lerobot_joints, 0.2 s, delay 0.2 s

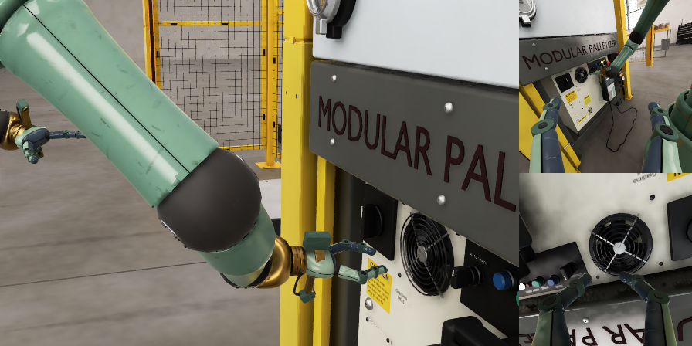R joints 16 50 -46 85 -46 -76 44, 407 -420 660, 64 -76 -8, 76 61 23, 28, tips 0 -20 96, 0 19 96. L joints 53 53 -72 85 -20 67 144, 377 100 764, -15 -99 -7, -96 16 -25, 83, tips 0 50 96, 0 -49 97. Torso joints 239. Camera -283 -617 962, 85 45 -25, 47 -88 0
{"right_j1.pos": 16.5, "right_j2.pos": 50.4, "right_j3.pos": -45.7, "right_j4.pos": 85.3, "right_j5.pos": -46.1, "right_j6.pos": -76.4, "right_j7.pos": 43.5, "right_grip.pos": 33, "right_thumb_x.pos": 0.0, "right_thumb_y.pos": -19.7, "right_thumb_z.pos": 96.0, "right_index_x.pos": 0.0, "right_index_y.pos": 18.9, "right_index_z.pos": 96.5, "left_j1.pos": 53.5, "left_j2.pos": 53.4, "left_j3.pos": -71.6, "left_j4.pos": 84.9, "left_j5.pos": -20.4, "left_j6.pos": 66.9, "left_j7.pos": 144.3, "left_grip.pos": 100, "left_thumb_x.pos": 0.0, "left_thumb_y.pos": 49.7, "left_thumb_z.pos": 96.4, "left_index_x.pos": 0.0, "left_index_y.pos": -49.4, "left_index_z.pos": 96.7, "t1.pos": 239.1}

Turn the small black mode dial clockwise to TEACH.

{"right_j1.pos": 12.5, "right_j2.pos": 59.4, "right_j3.pos": -47.2, "right_j4.pos": 82.6, "right_j5.pos": -44.3, "right_j6.pos": -74.8, "right_j7.pos": 46.3, "right_grip.pos": 34, "right_thumb_x.pos": 0.0, "right_thumb_y.pos": -19.9, "right_thumb_z.pos": 96.0, "right_index_x.pos": 0.0, "right_index_y.pos": 18.8, "right_index_z.pos": 96.5, "left_j1.pos": 53.6, "left_j2.pos": 53.4, "left_j3.pos": -71.6, "left_j4.pos": 85.0, "left_j5.pos": -20.4, "left_j6.pos": 66.9, "left_j7.pos": 144.4, "left_grip.pos": 100, "left_thumb_x.pos": 0.0, "left_thumb_y.pos": 49.7, "left_thumb_z.pos": 96.4, "left_index_x.pos": 0.0, "left_index_y.pos": -49.4, "left_index_z.pos": 96.7, "t1.pos": 238.5}
